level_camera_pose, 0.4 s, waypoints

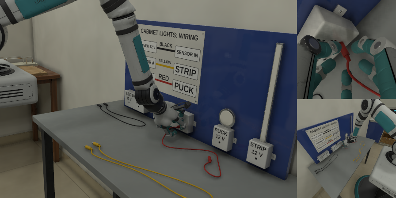R 136 439 1120, 50 65 57, -66 71 -24, 41, tips 0 -26 147, 25 -8 147, 16 24 147, -18 25 147, -25 -8 147. Base. Camera 1301, 2 29 96, 100 -5 0
R534610530550565557434571476041t500500500i500500500m500500500r500500500l500500500 B500500500

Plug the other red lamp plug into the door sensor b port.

R532605527550566556434571476037m499498500r502498500
